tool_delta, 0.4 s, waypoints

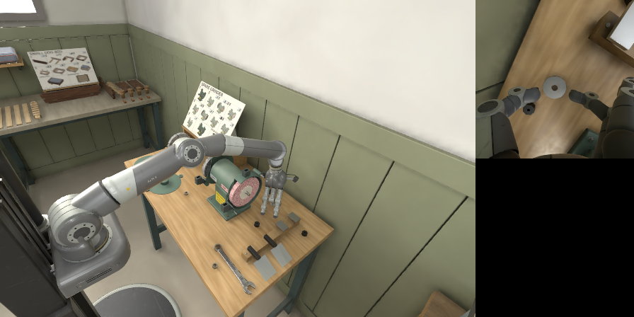R 242 849 852, 16 98 -7, -42 0 -91, 49, tips 0 -37 159, 30 122 159, 0 35 161, -30 122 159. Base. Camera 882, 3 58 81, 100 -5 0

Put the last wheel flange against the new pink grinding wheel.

R495502530499499500501t500499500i500503497m500500500r500502498 B500500500
